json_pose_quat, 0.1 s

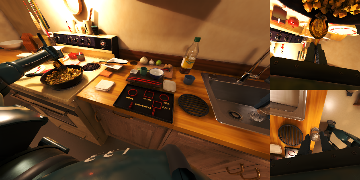R 404 -299 187, 1 0 -100, -91 -42 -1, 28. L 509 803 155, 41 82 -40, -90 44 -1, 8. Base. Head 20 42. Camera 108 29 421, 70 25 -67, 34 -94 0
{"right": {"position": [0.404, -0.299, 0.187], "rotation": [0.004, -0.842, 0.539, -0.003], "gripper": 0.028}, "left": {"position": [0.509, 0.803, 0.155], "rotation": [0.470, -0.444, 0.708, 0.286], "gripper": 0.008}, "base": [0.000, 0.000, 0.000], "head": [0.350, 0.735]}

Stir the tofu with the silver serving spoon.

{"right": {"position": [0.403, -0.299, 0.187], "gripper": 0.019}, "left": {"position": [0.509, 0.803, 0.156], "gripper": 0.000}}
